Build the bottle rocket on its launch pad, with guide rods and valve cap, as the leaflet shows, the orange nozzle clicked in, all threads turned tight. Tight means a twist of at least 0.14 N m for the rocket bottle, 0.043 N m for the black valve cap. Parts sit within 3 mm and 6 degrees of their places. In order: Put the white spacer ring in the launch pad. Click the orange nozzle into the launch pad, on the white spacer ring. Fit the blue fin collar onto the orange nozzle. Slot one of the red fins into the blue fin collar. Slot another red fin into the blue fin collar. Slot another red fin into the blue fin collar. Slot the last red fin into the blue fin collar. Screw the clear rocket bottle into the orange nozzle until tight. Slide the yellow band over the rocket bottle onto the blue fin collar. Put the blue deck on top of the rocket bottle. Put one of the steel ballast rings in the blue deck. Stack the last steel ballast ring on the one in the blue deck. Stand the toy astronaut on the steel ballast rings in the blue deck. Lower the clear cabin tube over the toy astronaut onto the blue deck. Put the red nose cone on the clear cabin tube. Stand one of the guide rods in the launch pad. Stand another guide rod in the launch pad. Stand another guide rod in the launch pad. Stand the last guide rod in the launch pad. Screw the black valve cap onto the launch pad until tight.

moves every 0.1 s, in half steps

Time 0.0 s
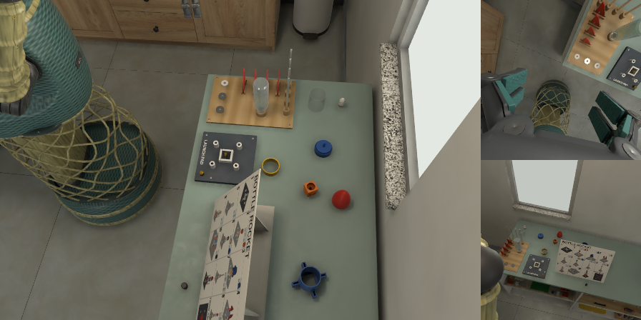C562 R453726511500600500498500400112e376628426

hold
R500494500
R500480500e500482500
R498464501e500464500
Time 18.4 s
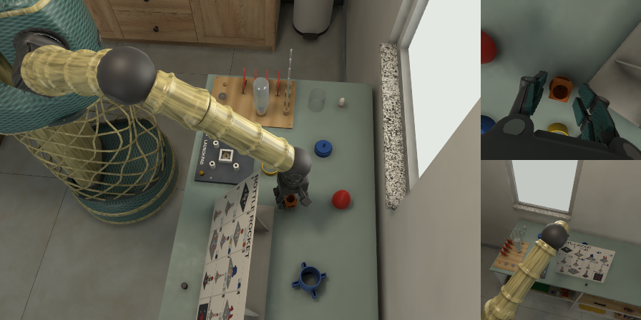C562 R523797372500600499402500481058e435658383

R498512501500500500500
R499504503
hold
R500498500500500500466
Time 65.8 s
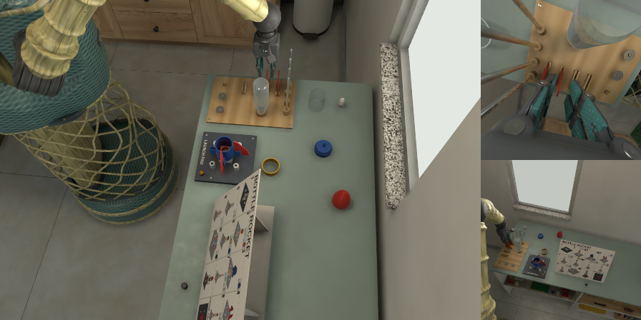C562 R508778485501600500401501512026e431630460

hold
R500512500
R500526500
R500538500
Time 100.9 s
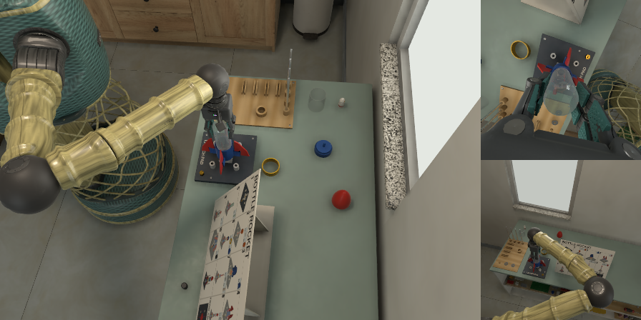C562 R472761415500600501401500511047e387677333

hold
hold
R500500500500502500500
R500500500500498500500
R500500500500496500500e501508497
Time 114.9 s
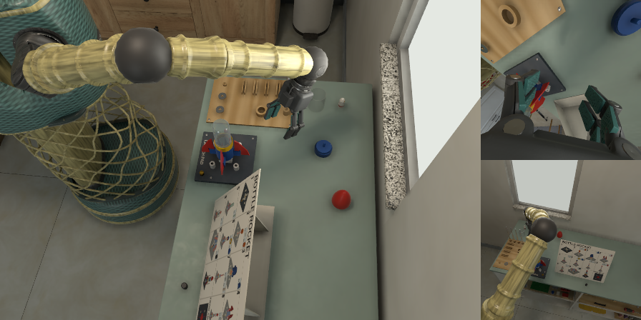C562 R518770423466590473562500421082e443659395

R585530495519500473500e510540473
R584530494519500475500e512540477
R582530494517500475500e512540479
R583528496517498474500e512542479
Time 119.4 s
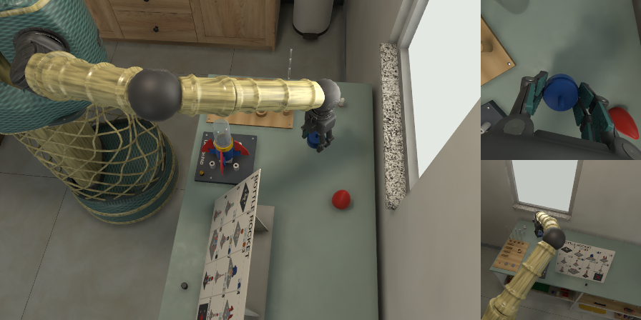C562 R544787420502600499562498421056e443673382

R412434495e434442452
R413436497e432446453
R412438495499500503500e431452455
R414436494e429456458
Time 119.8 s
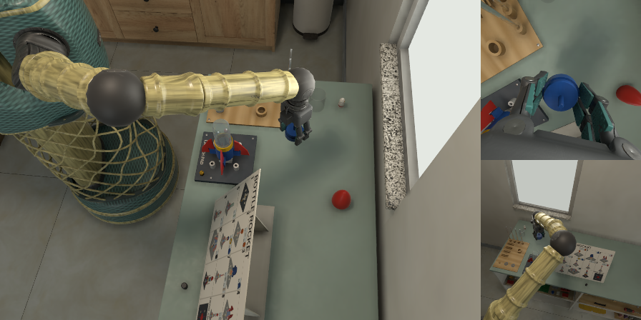C562 R526773419502600499562498421056e428661371

R415436496e428460458
R413434497e426464459
R412436495e424468460
R412438495e422472460
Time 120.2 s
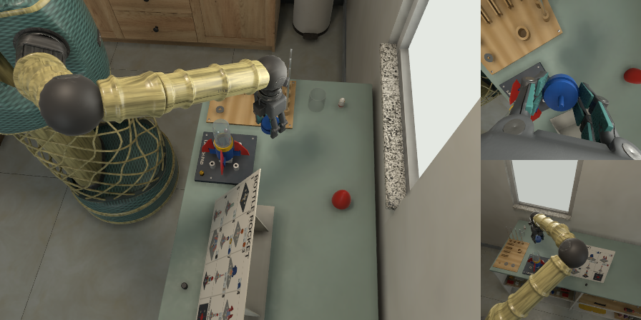C562 R507759417502600499562498421056e411653361

R414436494e422476462
R414436494e421480465
R415436496e419484465
R415440496e422490467
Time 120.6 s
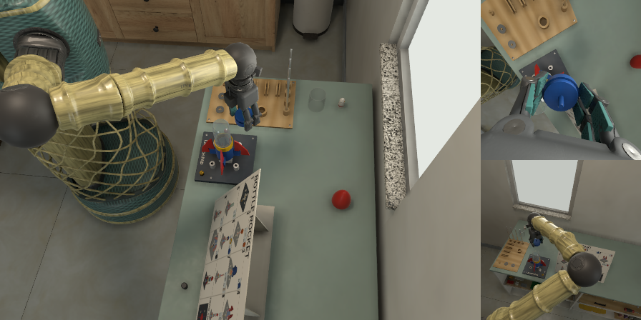C562 R488745416502600499561498421056e392649353

R417446496e424494468
R431474495e447514467
R451506497e476554451
R474532498e501560458
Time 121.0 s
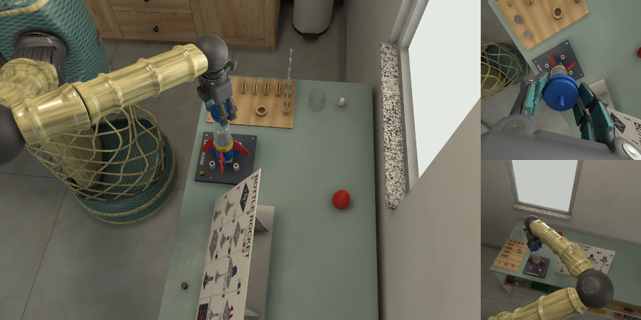C562 R473739415502600499561498421056e380653344

R491546497e510536480
R496542501e511516494
R497532505e510510499
R497520505e506506498
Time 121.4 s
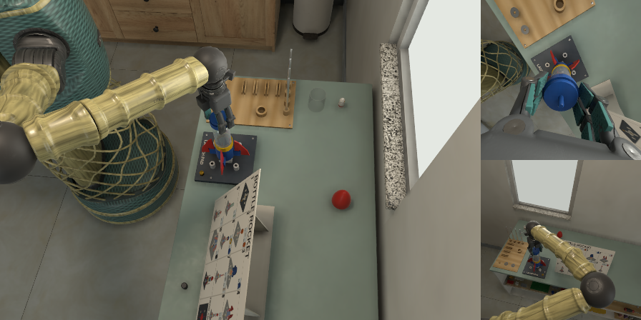C562 R472748414500600499561499421056e382658341

R498514501
hold
hold
hold
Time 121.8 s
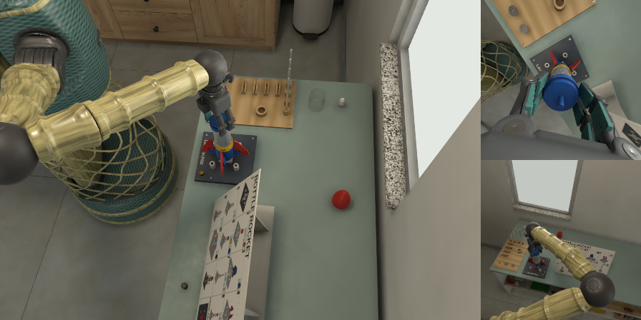C562 R472750414501600499561499421056e383659341

hold
hold
hold
R500502500
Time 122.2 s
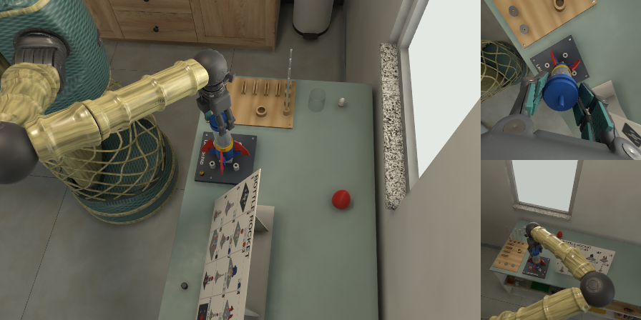C562 R472750415501600499561499421056e383659341

R500504500
R500508500
R500508500
R500508500
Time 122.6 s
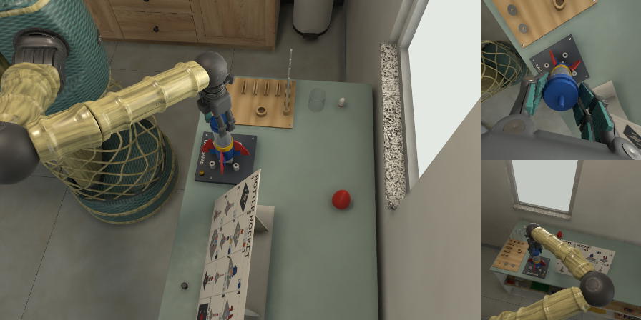C562 R472752414500600499561499421056e383659341

R499508503
R499508503
R500508500
R500508500
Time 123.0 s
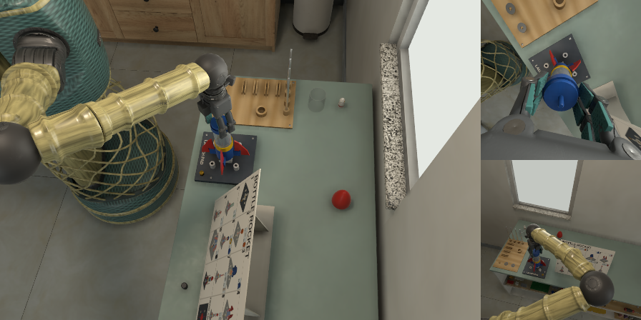C562 R472754414501600499561499421056e384660341

R501508502
R499506503
R499504503
hold
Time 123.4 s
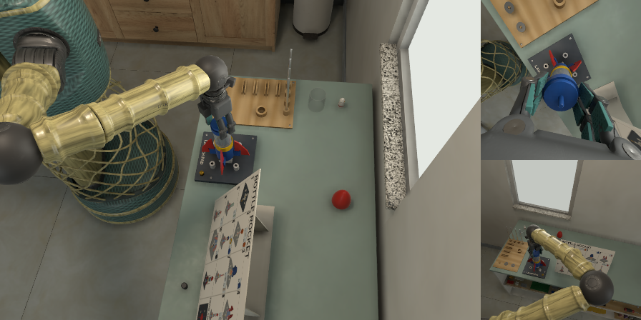C562 R472755414501600499561499421056e384660341

R500502500
hold
hold
R500500500
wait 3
R499500503500500500510
hold
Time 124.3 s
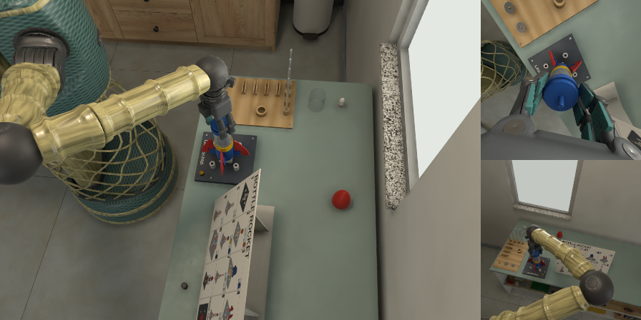C562 R472755414501600499561499421057e384660341

R501500502500500500515
hold
hold
R498498501
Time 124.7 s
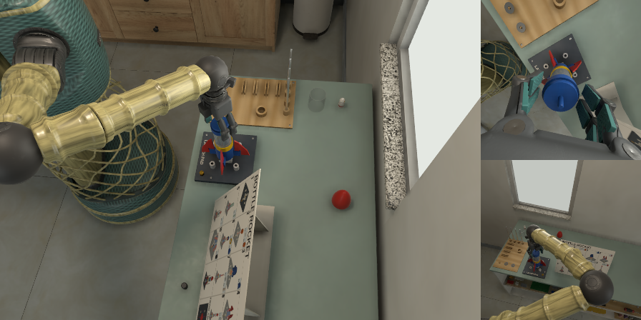C562 R472755414500600499561499421072e384660341

R498492501
R500478500
R501462502
R499446503e484488501
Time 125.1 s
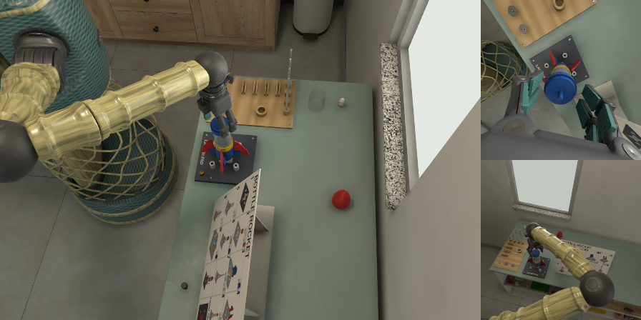C562 R472749414501600499561499421072e383658341

R502440506e487486504
R512448511500498500500e500480513
R529470524500498500476e524474528
R552506544500496500500e559470546
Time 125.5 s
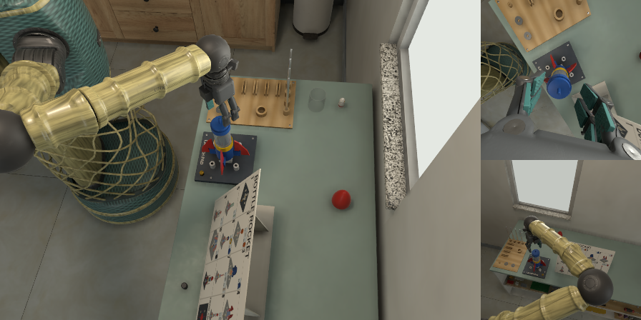C562 R477741418501600499562499422056e383654344

R562536560500494500500e584476559
R554554569500494500500e587482560
R530560572500494500500e576490553
R496564573499492498500e560494543
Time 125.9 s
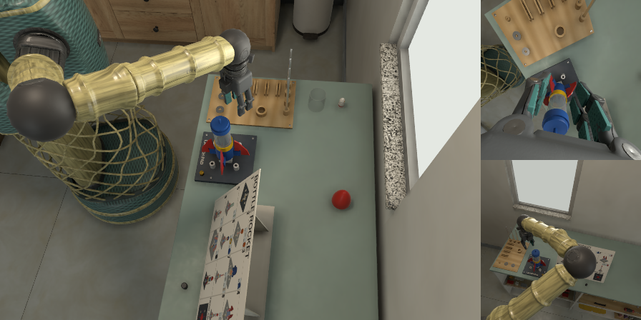C562 R486753433500600498566499425048e401649357

R469566573501492497500e545496536
R454566572502492499500e538496534
R451566569502492499500e539498536
R451566569502492499500e541496541
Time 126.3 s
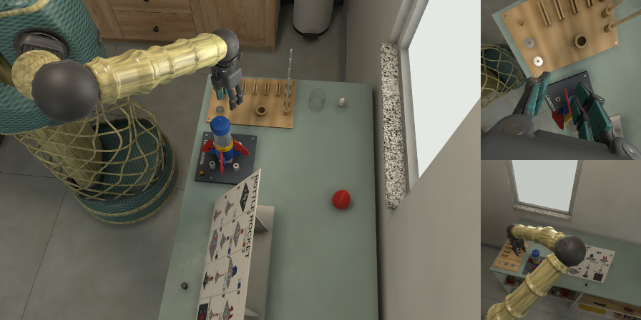C562 R477767449500600499571499429048e412648366

R448568567502492499500e547496548
R450570565502494499500e551500553
R457572556502494499500e553506552
R470576537e553516546
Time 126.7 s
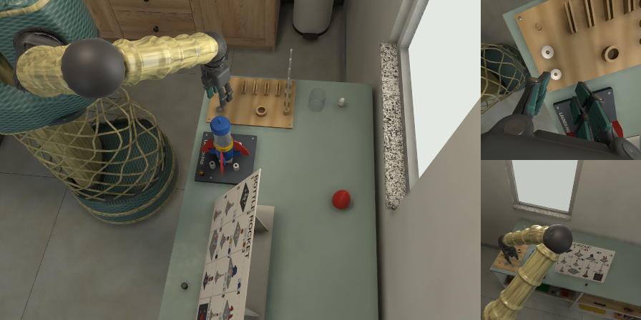C562 R467783462500600499574499433048e423648379

R483572520e547520535
R492556509500498500500e535520522
R497536503e521516512
R498520501502500499500e509508503
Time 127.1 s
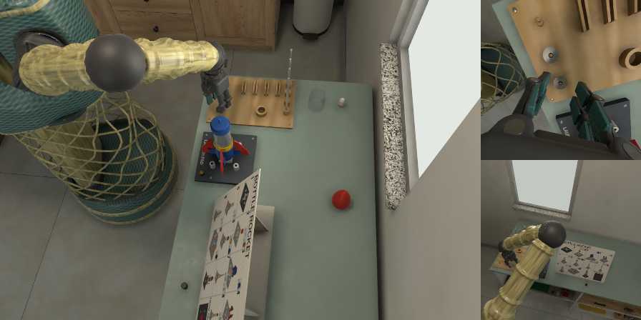C562 R466794463500600499575499434048e431652385

R498508501e504504501
hold
hold
R500500500
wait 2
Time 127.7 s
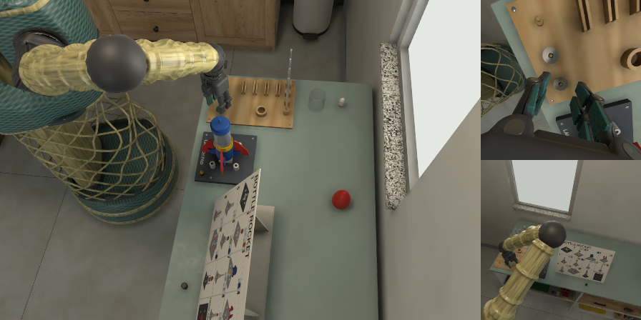C562 R466795463500600499575499433048e432652385

R500512500
R500524500
R500530500
R500528500
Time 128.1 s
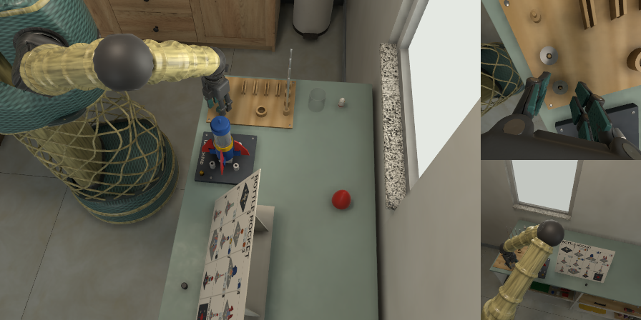C562 R466800463500600499575499434048e434654387

R498520501
R498512501
R500506500
Re501506496
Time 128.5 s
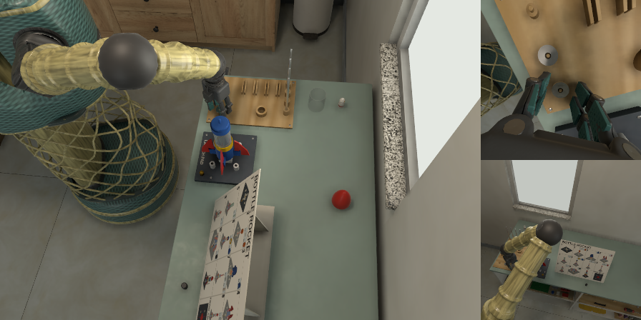C562 R466803463500600499575499433048e436655388

hold
R499498503500500500476
hold
hold
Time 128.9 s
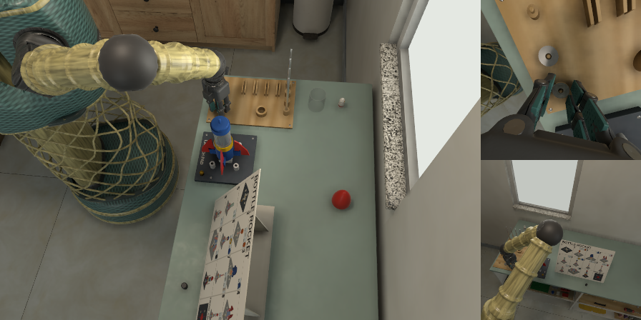C562 R465802463500600499575499433026e436655388

R500500500
R500500500500500500496
R500500500
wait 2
R500484500
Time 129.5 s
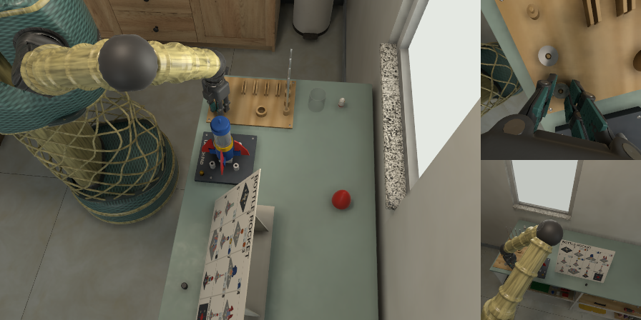C562 R465802463500600499575499433025e436655388

R500466500
R498444501e467478477
R498426501e457474470
R500408500e447468467
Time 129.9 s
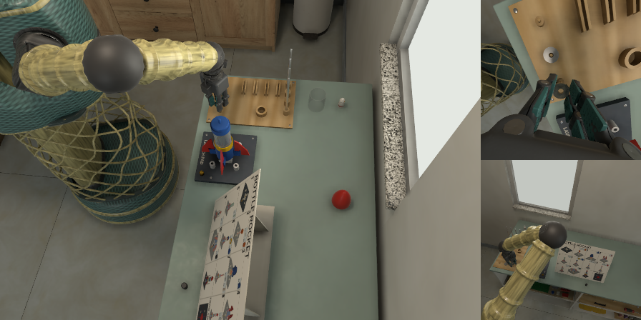C562 R465791463501600499575499433025e429650383

R501398497e441466462
R502396487e435472456
R503398472e430480447
R504406454e428490439
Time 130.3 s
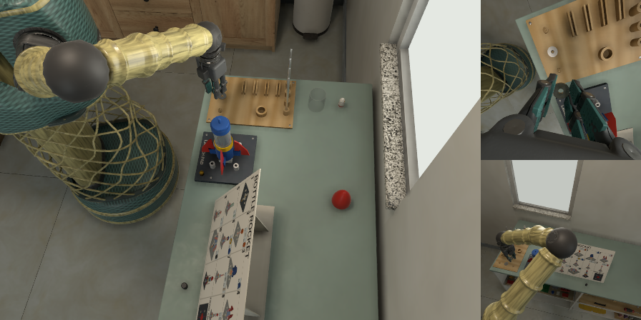C562 R466769460501600500575499433025e415644373

R508414441e428500435
R511424429e430510434
R512432420e430518434
R512438414e431524438
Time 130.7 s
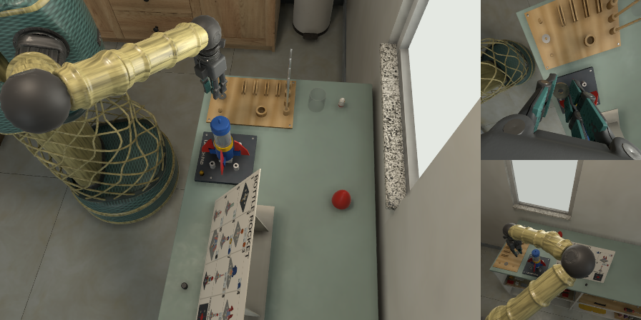C562 R468751445501600500575499433025e398647357

R511440412e435526443
R512440414e439526448
R512442414e450546443
R511450418e466578433
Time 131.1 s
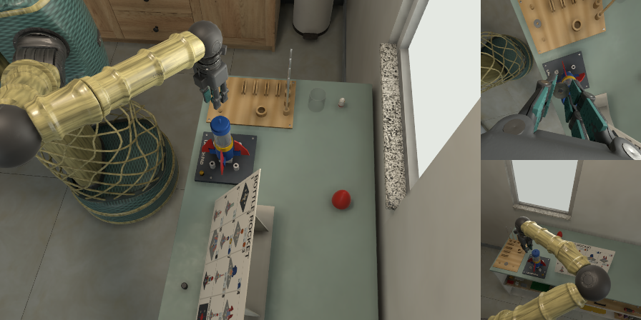C562 R470738426501600500574499433025e385655344

R510466427e481594435
R508500453e498582454
R504528480e512566471
R503538497e517556480
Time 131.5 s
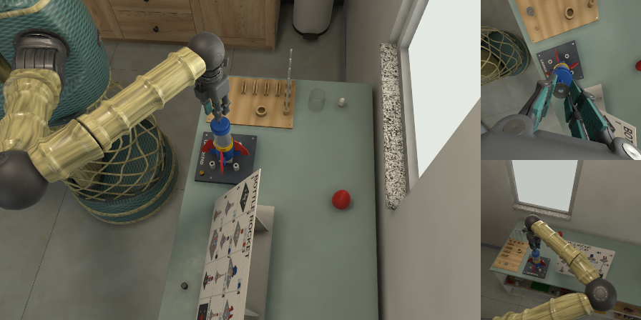C562 R472737414500600500574500433025e383673333

R501532502e513552483
R498522501499500498500e508542487
R499514498e506528492
R500506500
